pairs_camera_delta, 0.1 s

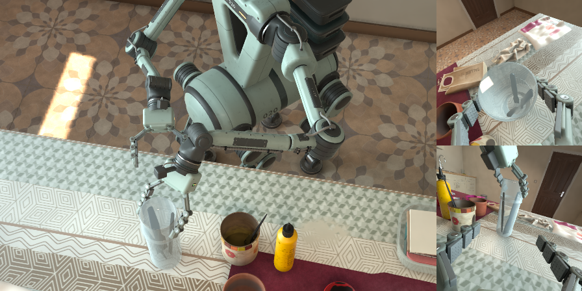R -158 53 1917, 4 92 -39, -100 5 0, 116. L -150 188 1754, -44 86 27, -78 -51 35, 95. Camera 1781, -2 -55 -84

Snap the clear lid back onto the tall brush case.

R: position x=+0 y=+0 z=+0 | L: rotation rx=+0.1 ry=+0.0 rz=+0.0 grip=+21
